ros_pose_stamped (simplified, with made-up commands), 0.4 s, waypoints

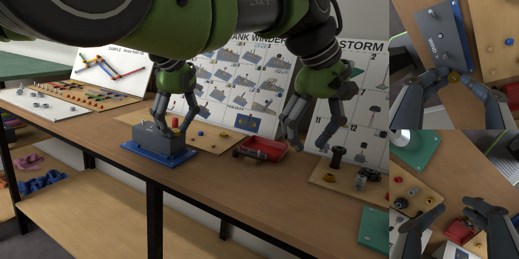R 450 -334 109, 1 0 -100, -68 73 0, 31, tips 0 -25 145, 12 23 146, -12 23 146. L 404 -56 75, 0 0 -100, 92 -40 0, 20, tips 0 19 144, 12 -18 146, -12 -17 146. Base. Camera -50 -405 302, 78 51 -37, 56 -83 5
right_pose: {position: {x: 0.4497, y: -0.3342, z: 0.1091}, orientation: {x: -0.368, y: 0.930, z: -0.001, w: 0.003}}
right_gripper: {position: 0.0312}
right_thumb: {thumb_x: 0.0000, thumb_y: -0.0248, thumb_z: 0.1453}
right_index: {index_x: 0.0115, index_y: 0.0235, index_z: 0.1463}
right_middle: {middle_x: -0.0115, middle_y: 0.0234, middle_z: 0.1463}
left_pose: {position: {x: 0.4035, y: -0.0558, z: 0.0745}, orientation: {x: -0.837, y: -0.547, z: 0.001, w: 0.002}}
left_gripper: {position: 0.0198}
left_thumb: {thumb_x: 0.0000, thumb_y: 0.0194, thumb_z: 0.1443}
left_index: {index_x: 0.0115, index_y: -0.0177, index_z: 0.1458}
left_middle: {middle_x: -0.0115, middle_y: -0.0173, middle_z: 0.1456}
base: {forward: 0.0000, left: 0.0000, turn_left: 0.000}

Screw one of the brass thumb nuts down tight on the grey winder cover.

right_pose: {position: {x: 0.4499, y: -0.3345, z: 0.1089}, orientation: {x: -0.368, y: 0.930, z: -0.001, w: 0.003}}
right_thumb: {thumb_x: 0.0000, thumb_y: -0.0250, thumb_z: 0.1453}
right_index: {index_x: 0.0115, index_y: 0.0234, index_z: 0.1463}
right_middle: {middle_x: -0.0115, middle_y: 0.0234, middle_z: 0.1462}
left_pose: {position: {x: 0.4038, y: -0.0550, z: 0.0746}, orientation: {x: -0.486, y: -0.874, z: 0.001, w: 0.004}}
left_gripper: {position: 0.0197}
left_thumb: {thumb_x: 0.0000, thumb_y: 0.0185, thumb_z: 0.1441}
left_middle: {middle_x: -0.0115, middle_y: -0.0173, middle_z: 0.1455}
base: {forward: -0.0001, left: 0.0000, turn_left: 0.000}
